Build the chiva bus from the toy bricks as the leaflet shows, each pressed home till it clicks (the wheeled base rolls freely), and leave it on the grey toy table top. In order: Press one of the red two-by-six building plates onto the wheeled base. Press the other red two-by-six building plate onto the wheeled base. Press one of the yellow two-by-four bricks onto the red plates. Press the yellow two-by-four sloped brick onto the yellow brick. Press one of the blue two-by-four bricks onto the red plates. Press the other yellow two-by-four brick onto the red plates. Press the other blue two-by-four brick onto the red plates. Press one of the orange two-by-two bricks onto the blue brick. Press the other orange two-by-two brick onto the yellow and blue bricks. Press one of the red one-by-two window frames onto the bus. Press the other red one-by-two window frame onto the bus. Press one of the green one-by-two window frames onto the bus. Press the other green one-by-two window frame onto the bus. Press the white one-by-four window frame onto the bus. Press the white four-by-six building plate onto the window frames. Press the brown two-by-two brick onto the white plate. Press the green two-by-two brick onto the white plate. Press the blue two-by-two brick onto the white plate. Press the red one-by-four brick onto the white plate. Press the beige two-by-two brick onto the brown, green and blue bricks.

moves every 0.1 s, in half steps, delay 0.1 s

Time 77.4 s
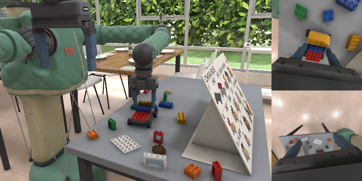C519 R464525361500600500405500532107e348515376 L508589456500600500594500467067e535523580

hold
L499488503
L499478503
L499462503
L501458502500502500508
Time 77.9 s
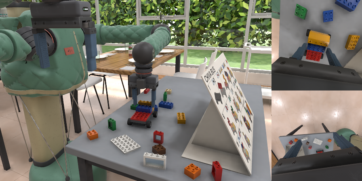C519 R464525361500600500405500532107e348515376 L508587456500600500594500467067e535522580

L512466501500512500500
L522482499500522500500
L532490499500530500500
L536492497500534500500
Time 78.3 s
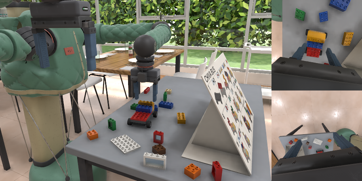C519 R464525361500600500405500532107e348515376 L510581456500600500592500460067e535519580

L539492498500536500500
L539494498500538500500
L541494499500540500500
L540496497499540498500
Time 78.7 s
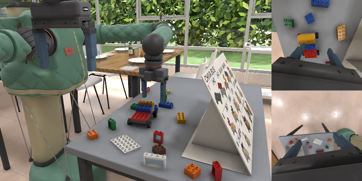C519 R464525361500600500405500532107e348515376 L518580455500600500578500438075e536519581

L540498497499538498500
L540502497500538500500
L539506498500540500500
L537510499500540500500
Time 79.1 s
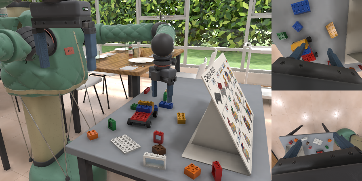C519 R464525361500600500405500532107e347515376 L527580454500600500558500418075e536520581

L535516500500540500500
L532520499500538500500
L530522500499538498500
L532522499499538498500
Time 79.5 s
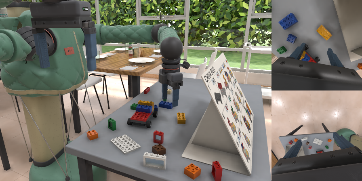C519 R464525361500600500405500532107e347515376 L534584454500600501532501405075e536522581

L532524499500540500500
L530524498498538501500
L526522499498534501500
L524518500499528498500
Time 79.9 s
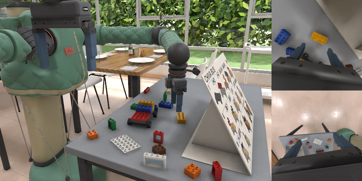C519 R464525361500600500405500532107e347515376 L541589453500600500505500400075e535526580

L516512502499522498500
L510508502500516500500
L505502502500508500500
hold
